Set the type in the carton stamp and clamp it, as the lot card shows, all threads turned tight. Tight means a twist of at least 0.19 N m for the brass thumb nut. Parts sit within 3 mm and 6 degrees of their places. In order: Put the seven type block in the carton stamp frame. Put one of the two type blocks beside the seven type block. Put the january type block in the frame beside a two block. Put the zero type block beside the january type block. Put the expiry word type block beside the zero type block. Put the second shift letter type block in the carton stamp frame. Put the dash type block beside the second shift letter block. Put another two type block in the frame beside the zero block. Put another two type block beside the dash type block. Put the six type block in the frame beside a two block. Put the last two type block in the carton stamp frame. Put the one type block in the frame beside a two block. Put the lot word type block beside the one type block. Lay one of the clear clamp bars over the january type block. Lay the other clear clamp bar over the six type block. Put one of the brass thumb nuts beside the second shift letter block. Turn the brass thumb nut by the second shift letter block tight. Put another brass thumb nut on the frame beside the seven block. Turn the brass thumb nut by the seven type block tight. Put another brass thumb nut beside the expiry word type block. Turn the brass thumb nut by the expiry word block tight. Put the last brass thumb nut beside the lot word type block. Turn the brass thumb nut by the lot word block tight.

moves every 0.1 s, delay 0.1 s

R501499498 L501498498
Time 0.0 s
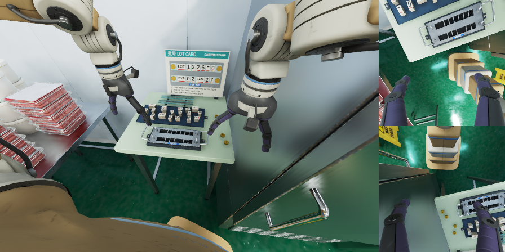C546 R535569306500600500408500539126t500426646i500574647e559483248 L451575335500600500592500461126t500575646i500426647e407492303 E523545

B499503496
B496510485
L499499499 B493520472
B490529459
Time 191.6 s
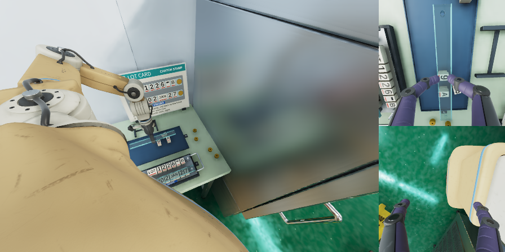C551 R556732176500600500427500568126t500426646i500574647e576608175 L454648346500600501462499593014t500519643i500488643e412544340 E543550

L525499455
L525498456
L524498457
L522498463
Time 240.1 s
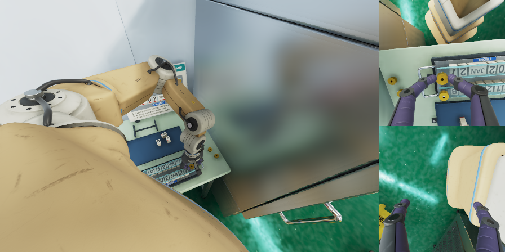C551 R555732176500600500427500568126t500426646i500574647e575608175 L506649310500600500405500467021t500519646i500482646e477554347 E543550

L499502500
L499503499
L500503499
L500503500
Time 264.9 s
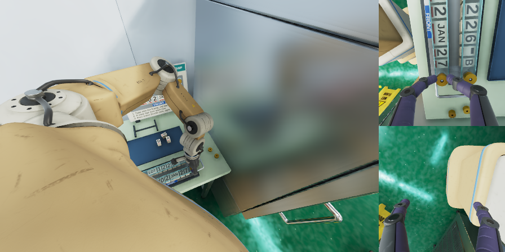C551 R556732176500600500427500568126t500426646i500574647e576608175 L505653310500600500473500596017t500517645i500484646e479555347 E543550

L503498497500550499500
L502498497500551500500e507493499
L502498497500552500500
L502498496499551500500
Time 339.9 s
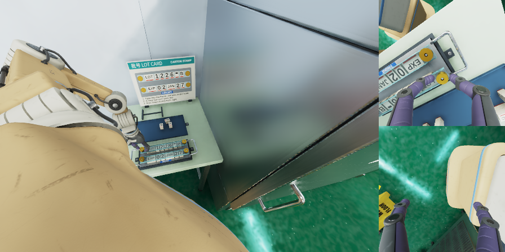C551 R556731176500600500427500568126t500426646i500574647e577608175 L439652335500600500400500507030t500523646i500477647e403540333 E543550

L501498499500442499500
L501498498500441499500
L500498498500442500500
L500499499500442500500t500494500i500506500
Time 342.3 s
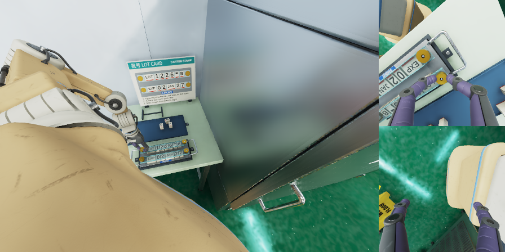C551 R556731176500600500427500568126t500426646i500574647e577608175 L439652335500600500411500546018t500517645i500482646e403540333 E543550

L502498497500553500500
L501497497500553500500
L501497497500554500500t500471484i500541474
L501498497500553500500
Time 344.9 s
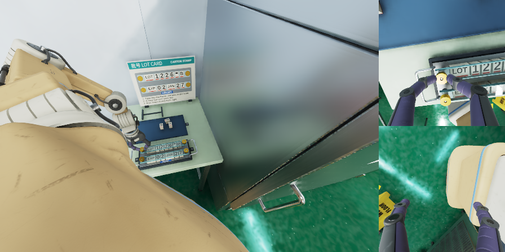C551 R556731176500600500427500568126t500426646i500574647e577608175 L439652336500600501599500510018t500517645i500483646e403540333 E543550

Lt500503500i500497500
Lt500503500i500497500
hold
hold
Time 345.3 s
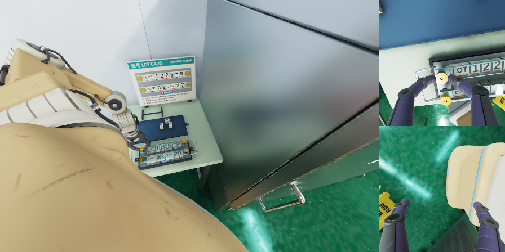C551 R556731176500600500427500568126t500426646i500574647e577608175 L439652336500600501599500510025t500521645i500479646e403540333 E543550

Lt500501500i500498500
L500495499t500507500i500492500
L500481500t500511500i500490500
L500466501t500509501i500491500
L499456504t500505501
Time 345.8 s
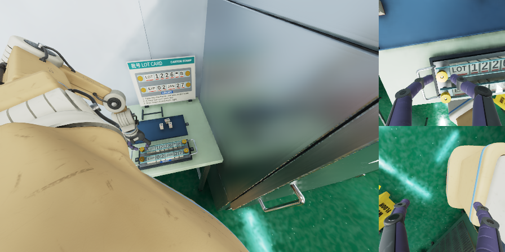C551 R556731176500600500427500568126t500426646i500574647e577608175 L439649336500600501599500510038t500527645i500473646e403537333 E543550

L498453508
L498461509t500501500
L498472507
L498485503
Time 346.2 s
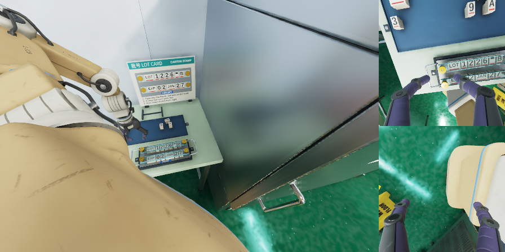C551 R556731176500600500427500568126t500426646i500574647e577608175 L438631339500600501599500510048t500532646i500468646e403520330 E543550

hold
hold
hold
hold
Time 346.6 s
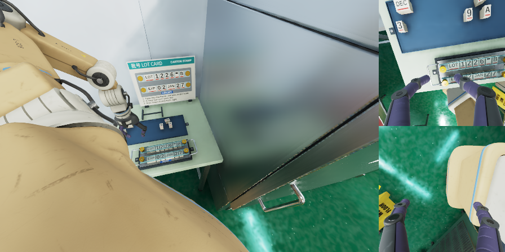C551 R556731176500600500427500568126t500426646i500574647e577608175 L438628340500600501599500510048t500533646i500468646e403516329 E543550

hold
L501499500
hold
hold
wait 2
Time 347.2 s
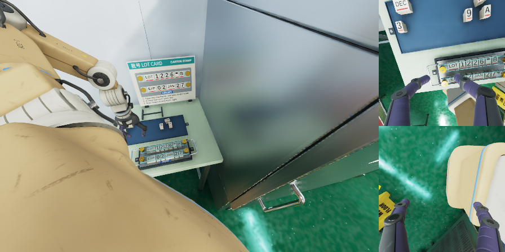C551 R556731176500600500427500568126t500426646i500574647e577608175 L438628341500600501599500510048t500533646i500468646e403517329 E543550

hold
hold
hold
hold
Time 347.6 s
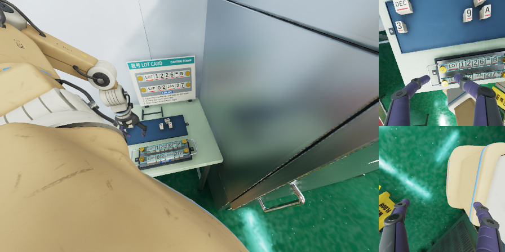C551 R556731176500600500427500568126t500426646i500574647e577608175 L438628341500600501599500510048t500533646i500468646e403517329 E543550

hold
hold
hold
hold
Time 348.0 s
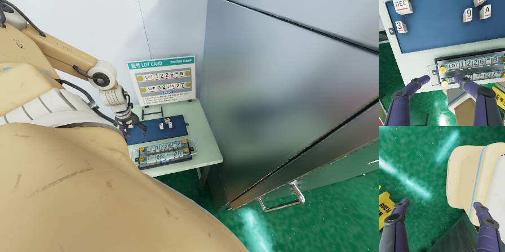C551 R556731176500600500427500568126t500426646i500574647e577608175 L438628341500600501599500510048t500533646i500468646e403517329 E543550

done
